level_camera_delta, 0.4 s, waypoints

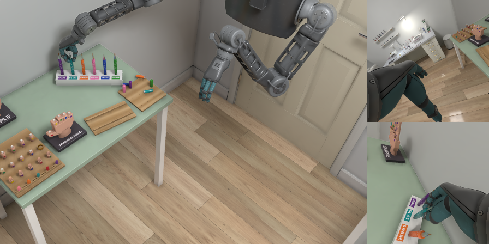R -415 1412 1554, 11 99 -2, -99 11 13, 5, tips 15 38 124, 24 58 125, 6 57 125, -10 40 59. L 190 1234 1233, 0 100 0, 52 0 85, 96, tips 15 12 123, 21 -106 124, 4 -106 125, -13 -107 122. Base. Camera 2301, 5 76 65, 100 -7 0

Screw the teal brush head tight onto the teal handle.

R499500500501600500495t502509497i498494498m500496498r500500499 L500499500 B500500500
